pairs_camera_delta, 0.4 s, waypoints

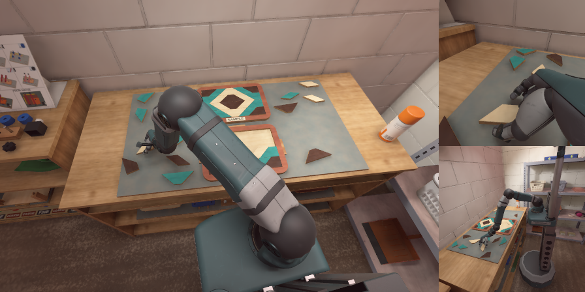R -347 -2 956, -60 50 63, -10 -82 56, 37, tips 15 11 124, 15 83 125, 6 43 74. Base. Head -13 57. Camera 855, 0 -54 -84

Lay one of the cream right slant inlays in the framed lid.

position x=+2 y=+1 z=+16 rotation rx=+5.1 ry=+6.2 rz=-22.5 grip=+1 thumb thumb_x=+0 thumb_y=+0 thumb_z=+0 index index_x=+0 index_y=+0 index_z=+0 middle middle_x=+0 middle_y=+0 middle_z=+0 | base forward=+0 left=+0 turn_left=+0.0
